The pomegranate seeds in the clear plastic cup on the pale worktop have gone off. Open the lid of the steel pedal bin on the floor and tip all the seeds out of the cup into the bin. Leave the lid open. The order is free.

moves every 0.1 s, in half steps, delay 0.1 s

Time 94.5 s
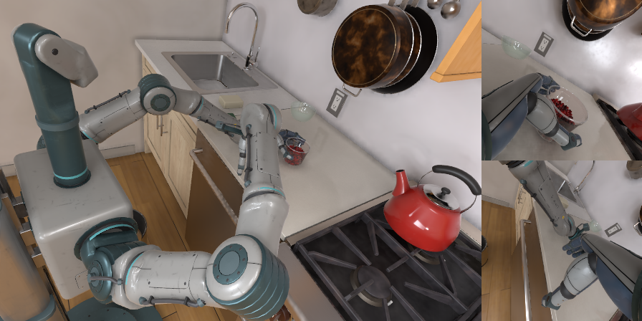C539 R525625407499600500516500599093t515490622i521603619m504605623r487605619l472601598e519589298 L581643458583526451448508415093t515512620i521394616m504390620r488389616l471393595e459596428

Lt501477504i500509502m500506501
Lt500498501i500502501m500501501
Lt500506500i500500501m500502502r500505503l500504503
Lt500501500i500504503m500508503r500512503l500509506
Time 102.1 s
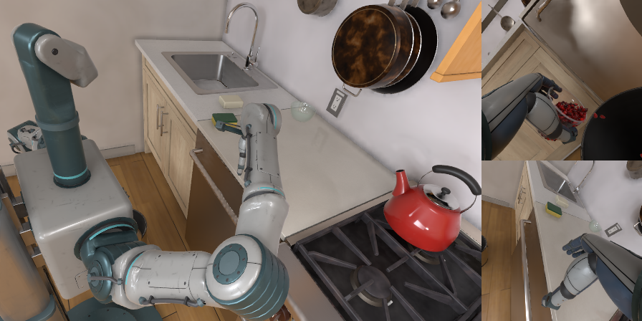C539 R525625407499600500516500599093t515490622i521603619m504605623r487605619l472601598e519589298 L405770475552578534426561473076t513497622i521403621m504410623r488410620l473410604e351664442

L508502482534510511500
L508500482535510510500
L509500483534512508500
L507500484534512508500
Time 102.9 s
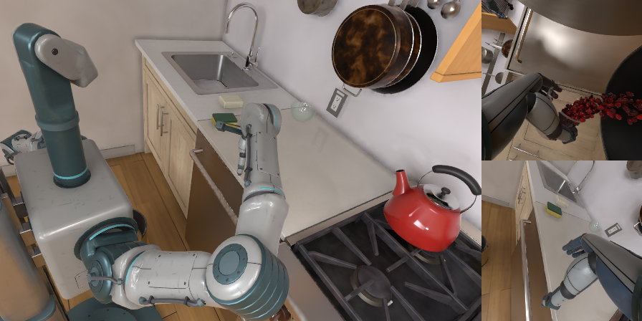C539 R525625407499600500516500599093t515490622i521603619m504605623r487605619l472601598e519589298 L409769469550558564417552517076t514497622i521403621m504410623r488411620l473410604e349669435

L505504484535510505500e511518499
L504504486530508504500e512516500
L502504492523508503500e513514502
L502502495513504502500
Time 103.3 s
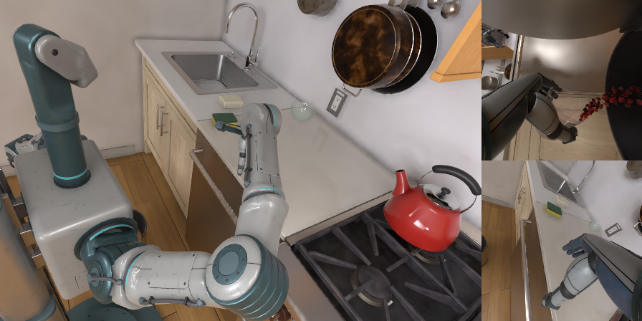C539 R525625407499600500516500599093t515490622i521603619m504605623r487605619l472601598e519589298 L410770466553543573417543535076t513497622i521403621m504410623r488411620l473410604e351673435

hold
L500500500500500500500
hold
L501498502
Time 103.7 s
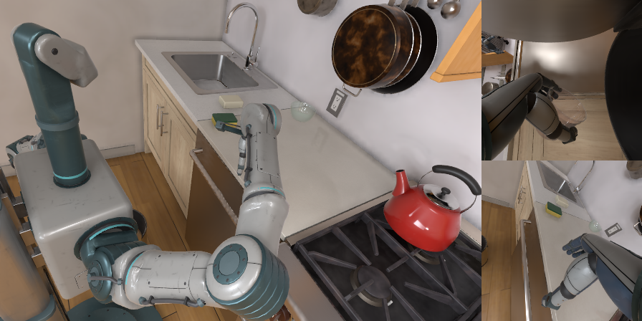C539 R525625407499600500516500599093t515490622i521603619m504605623r487605619l472601598e519589298 L410770465554541574417541537076t513497622i521403621m504410623r488411620l473410604e352674435

L508486507493500499500
L519468517485498497500
L534442531472498495500
L546420541462496494500
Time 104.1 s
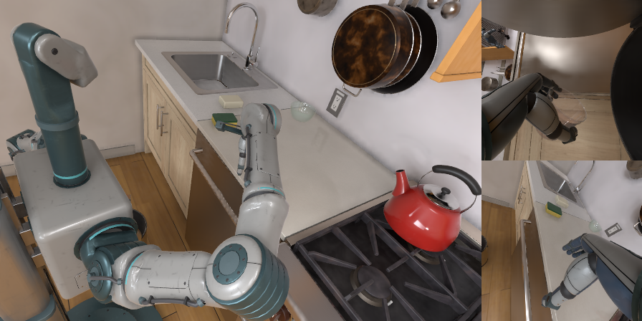C539 R525625407499600500516500599093t515490622i521603619m504605623r487605619l472601598e519589298 L413765468553546571417545533076t514497622i521403621m504410623r488411620l473410604e351670438

L553408541459494489500
L554402538460492482500
L551400533461492476500
L549398530461492476500
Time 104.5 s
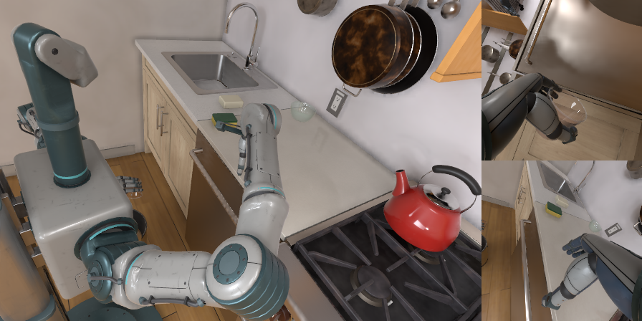C539 R525625407499600500516500599093t515490622i521603619m504605623r487605619l472601598e519589298 L424745476556561556422561513076t513497622i521403621m504410623r488411620l473410604e355650454

L545396527461494476500
L543396524462494473500
L542396517462496473500e559414524
L541394516464498472500e558414513
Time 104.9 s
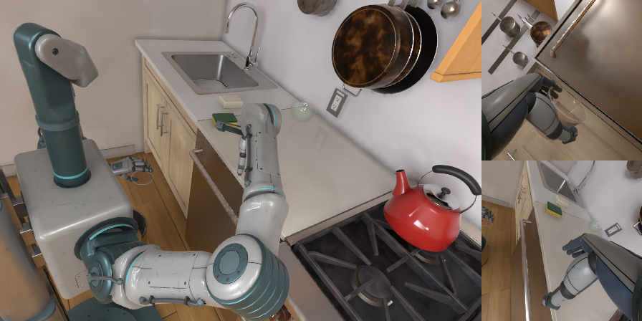C539 R525625407499600500516500599093t515490622i521603619m504605623r487605619l472601598e519589298 L434723480565564540434574489076t513497622i521403621m504410623r488411620l473410604e370629466

L539392512464500472500e560414505
L539394508464500472500e554416494
L538392506464502472500e548420484
L538392502463504471500e544422477
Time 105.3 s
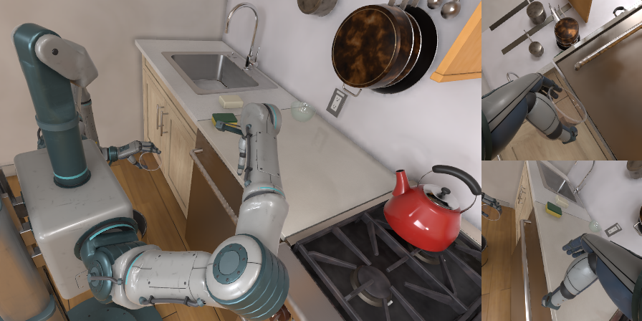C539 R525625407499600500516500599093t515490622i521603619m504605623r487605619l472601598e519589298 L443700481577560522449579466076t513497622i521403621m504410623r488411620l473410604e383610467

L540394498463506471500e541426470
L541398495464506472500
L543396494464508472500
L546398492464510472500
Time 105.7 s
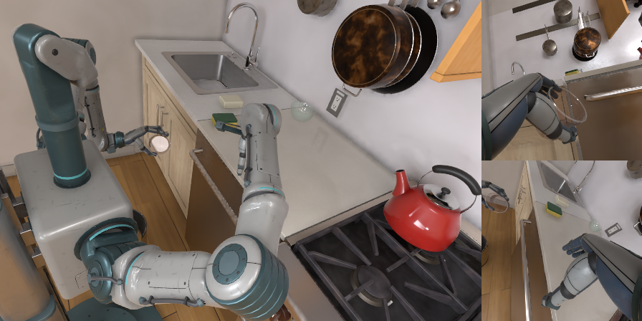C539 R525625407499600500516500599093t515490622i521603619m504605623r487605619l472601598e519589298 L452677480588547503462575446076t513497622i521403621m504410623r488411620l473410604e393593461

L551402489464512472500e563442453
L557406486462512473500e573448450
L566414486463512475500
L572418485463514475500
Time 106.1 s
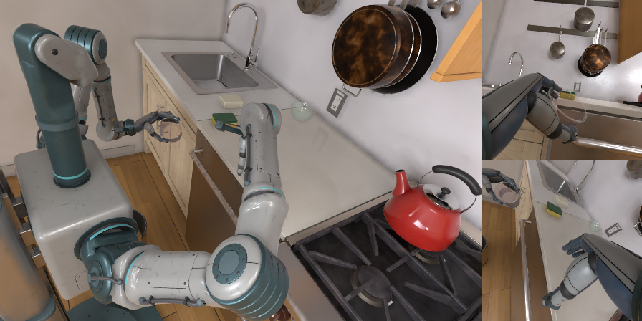C539 R525625407499600500516500599093t515490622i521603619m504605623r487605619l472601598e519589298 L464655476595527484470564429076t513497622i521403621m504410623r488411620l473410604e406580450

L576428484462516478500
L586434486463516480500
L595444485472510486500
L603452483482506492500
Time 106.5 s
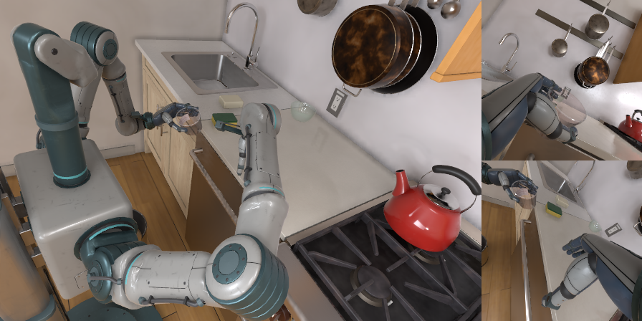C539 R525625407499600500516500599093t515490622i521603619m504605623r487605619l472601598e519589298 L482639472595505469470547417076t513497622i521403621m504410623r488411620l473410604e417574439

L609460482489502497500
L612470482495500503500
L616478485495498507500
L618484486494500510500
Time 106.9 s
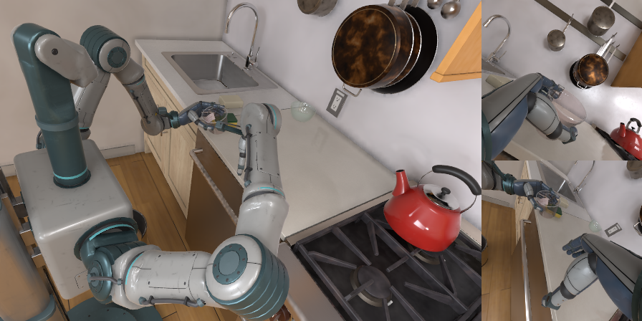C539 R525625407499600500516500599093t515490622i521603619m504605623r487605619l472601598e519589298 L506630468594502466468540414076t513497622i521403621m504410623r488411620l473410604e428571427

L617490484494500510500
L617494484494502513500e526512492
L618498486493504516500e523514503
L618500488494504517500e530518504
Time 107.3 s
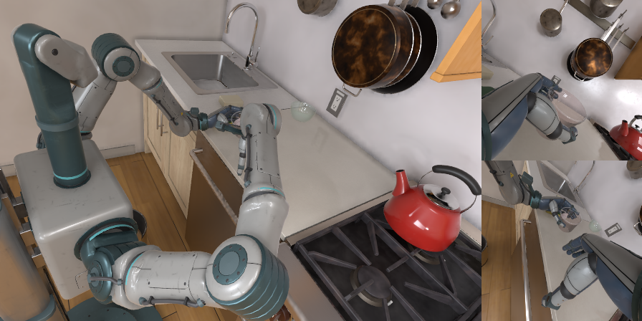C539 R525625407499600500516500599093t515490622i521603619m504605623r487605619l472601598e519589298 L532629464593508463463533413076t513497622i521403621m504410623r488411620l473410604e436573422

L617506487493504520500
L618510486490506522500
L613516489489508525500
L611522490490510527500
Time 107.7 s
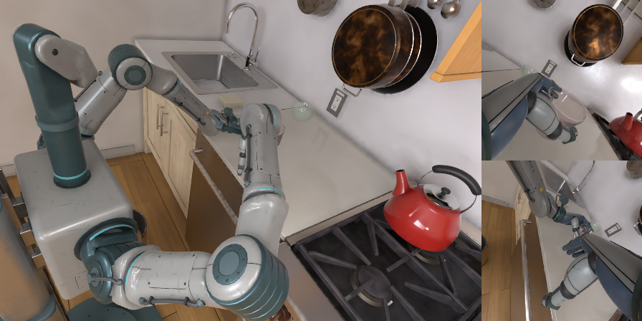C539 R525625407499600500516500599093t515490622i521603619m504605623r487605619l472601598e519589298 L557630460588518457454520414076t513497622i521403621m504410623r488411620l473410604e443579424

L593528493493506520500
L573530495495502512500
L553530495499500507500
L536530498
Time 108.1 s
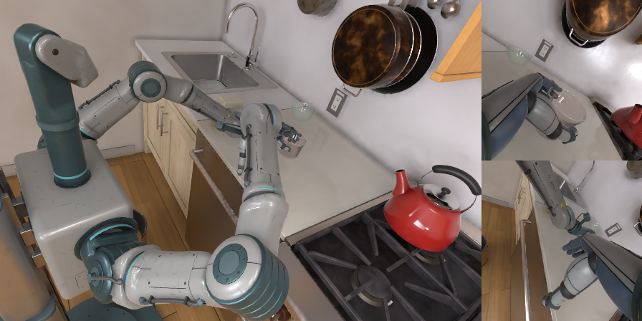C539 R525625407499600500516500599093t515490622i521603619m504605623r487605619l472601598e519589298 L576636458583525451448508415076t513497622i521403621m504410623r488411620l473410604e452589430

L522526502
L513522502
L508516502
L505512502
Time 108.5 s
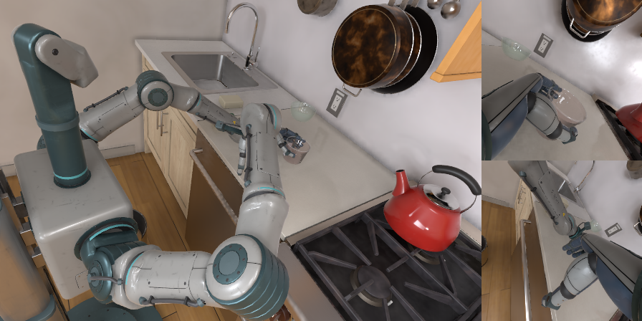C539 R525625407499600500516500599093t515490622i521603619m504605623r487605619l472601598e519589298 L581642458583526452448508415076t513497622i521403621m504410623r488411620l473410604e457595430

L501506502
hold
hold
hold
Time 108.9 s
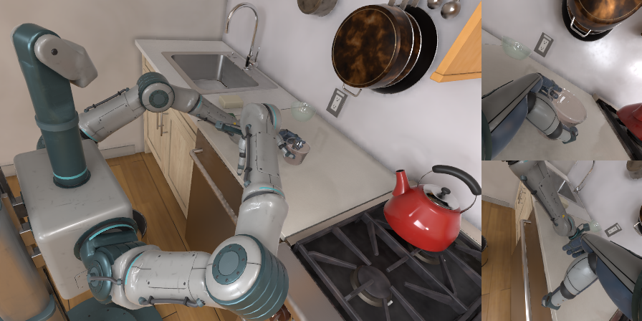C539 R525625407499600500516500599093t515490622i521603619m504605623r487605619l472601598e519589298 L581643458584526452448509415076t514497622i521403621m504410623r488411620l473410604e458596430

Lt501479498i500510502m500505500
Lt500496500i500502500m500501500
Lt500502500i500498499m500498500r500498500l500498499
Lt499504500i500497498m500496500r500496500l500497499
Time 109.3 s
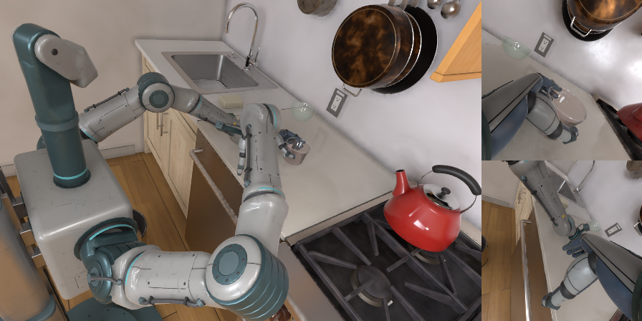C539 R525625407499600500516500599093t515490622i521603619m504605623r487605619l472601598e519589298 L581643458584526452448509415078t515498622i521401620m504409623r488411620l473410604e458596430

Lt499510500i500491496m500489500r500489500l500492496
Lt500520495i500480487m500480496r500481497l500486493
Lt501515496i500484491m500484497
Lt501507497i500494496m500492497r500490497
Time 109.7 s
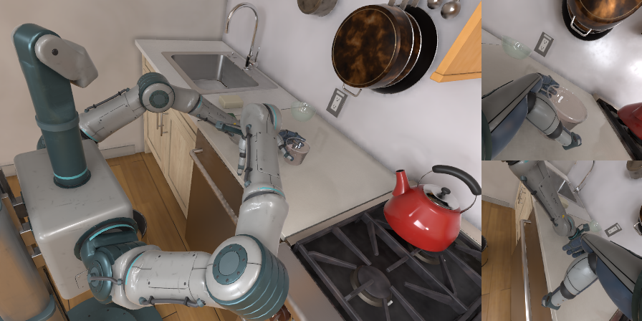C539 R525625407499600500516500599093t515490622i521603619m504605623r487605619l472601598e519589298 L581643458583527452448508415093t515513621i521386612m504393621r488395618l473399599e458596430

L497498502t500501499i500502502m500498499r500495498l499496497
L488496507i500506505l499497498
L474492515t497502498i500504503m500497498r500496498l499496497
L459486525e476474507
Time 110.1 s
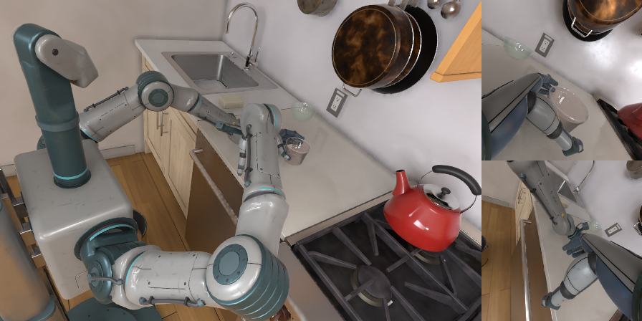C539 R525625407499600500516500599093t515490622i521603619m504605623r487605619l472601598e519589298 L579643459584527452448509415093t515517619i521387613m504389619r488388616l472393595e457596431

L451480530t499504498i500498498m500496497r500496497l500496497
L445474533t502503499i500498499
L443466533t502503499i500497498m500497498r500498498l500497498
L441456534
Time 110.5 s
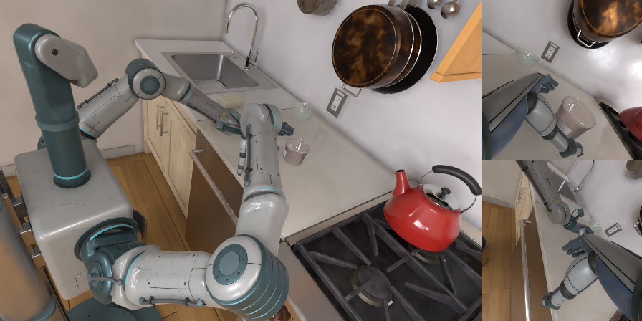C539 R525625407499600500516500599093t515490622i521603619m504605623r487605619l472601598e519589298 L568638465584526452448509415093t514520616i521386613m504384616r488384613l472389591e450589433

L446454531
L460462523
L477474516
L491488508
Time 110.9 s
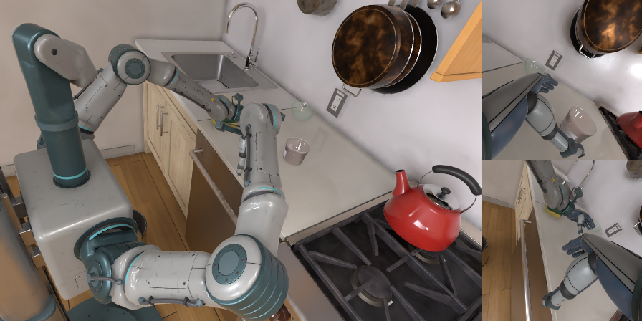C539 R525625407499600500516500599093t515490622i521603619m504605623r487605619l472601598e519589298 L558629471584526452448509415093t515522616i521385612m504383615r488383612l471388590e439582436

hold
hold
hold
hold
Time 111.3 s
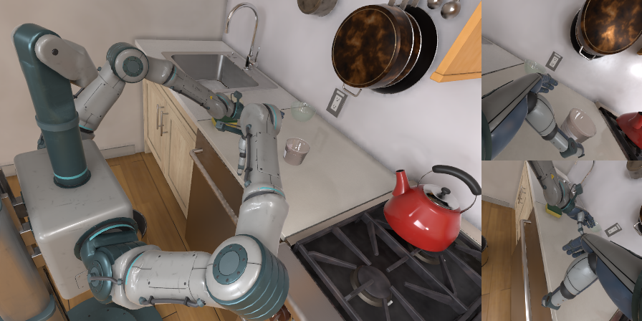C539 R525625407499600500516500599093t515490622i521603619m504605623r487605619l472601598e519589298 L557628472583526452448509415093t515522616i521385612m504383615r488383612l471388590e438581437

hold
L500500500
hold
hold
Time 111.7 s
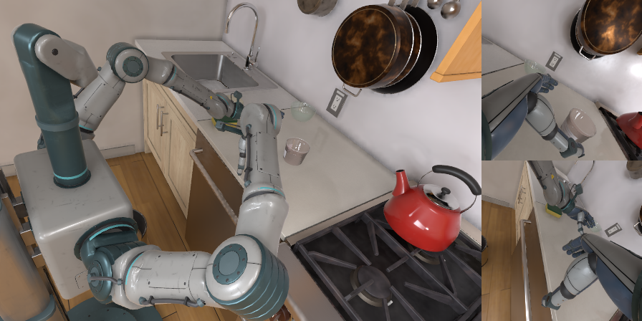C539 R525625407499600500516500599093t515490622i521603619m504605623r487605619l472601598e519589298 L557628472583526452448509415093t515522616i521385612m504383615r488383612l471388590e438581437

hold
hold
hold
hold
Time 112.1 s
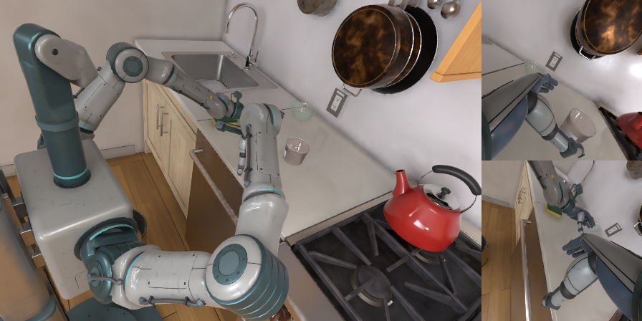C539 R525625407499600500516500599093t515490622i521603619m504605623r487605619l472601598e519589298 L557628472583526452448509415093t515522616i521385612m504383615r488383612l471388590e438581437

hold
hold
hold
hold
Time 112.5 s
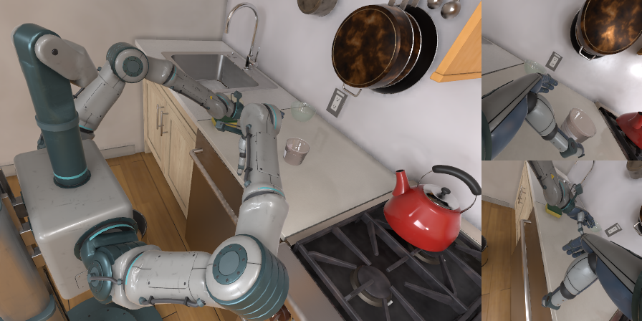C539 R525625407499600500516500599093t515490622i521603619m504605623r487605619l472601598e519589298 L557628472583526452448509415093t515522616i521385612m504383615r488383612l471388590e438581437

done
